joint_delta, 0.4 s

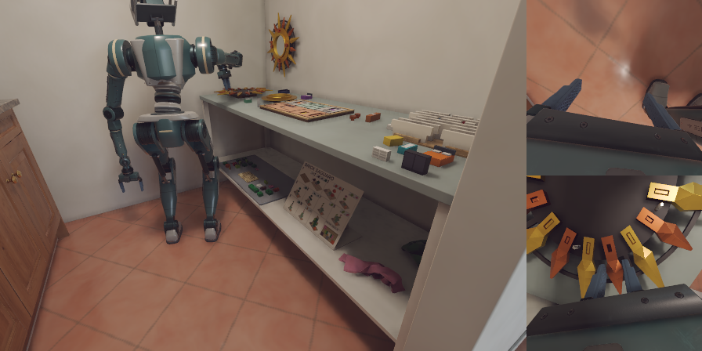R joints 83 31 -80 57 -105 102 -32, 582 -295 858, -10 -18 -98, -84 54 -1, 29. L joints 10 28 -110 30 -141 1 -111, 96 375 295, -1 1 -100, 0 -100 -1, 110. Torso joints 308. Base. Camera -1474 -375 1084, 90 -7 -43, -10 -99 -3

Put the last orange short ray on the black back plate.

R492496496494496492501510 L500500501500500500500500 B500500500
